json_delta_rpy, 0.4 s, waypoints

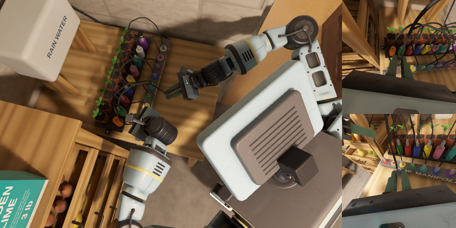R 581 2 146, 47 69 -55, 82 -57 0, 12. L 610 175 185, 72 16 -67, 21 -98 -1, 12. Base. Camera 320 202 1030, 22 -16 -96, -73 -68 -5

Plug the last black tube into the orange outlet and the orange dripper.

{"right": {"position": {"x": 36.2, "y": 99.2, "z": -46.7}, "rotation": {"roll": 6.2, "pitch": -4.5, "yaw": -6.4}, "grip": 0.00}, "left": {"position": {"x": 57.8, "y": 42.7, "z": -45.2}, "rotation": {"roll": 1.3, "pitch": -6.5, "yaw": 5.1}, "grip": 0.00}}
